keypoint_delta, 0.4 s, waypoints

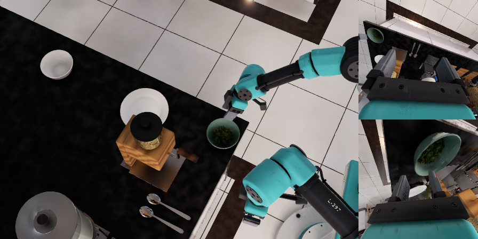R 131 1548 724, -41 86 -29, 1 -31 -95, 46. L 157 1158 274, 0 100 0, -32 0 -95, 94. Camera 1648, -3 91 41, 100 4 0

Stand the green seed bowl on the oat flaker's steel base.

R499505500499499500499499500 L500500500
